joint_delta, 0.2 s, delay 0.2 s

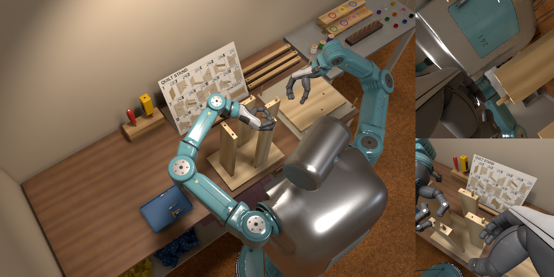R joints 91 59 -43 118 -72 101 -109, 361 -202 1242, -39 41 -82, 92 11 -39, 38, tips 15 20 124, 21 74 125, 4 73 125. L joints 94 20 -83 84 -14 74 15, 362 -91 1220, -15 -97 -19, 99 -16 3, 6, tips 17 -32 107, 18 -62 108, 6 -43 74. Torso joints 349. Base. Camera -164 540 2397, 43 -27 -86, -57 -82 -2

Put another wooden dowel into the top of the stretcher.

R500500500500500500500501t500499500m500500500 L532545526517523532535519t498514502i497485502m500500500 B500500500
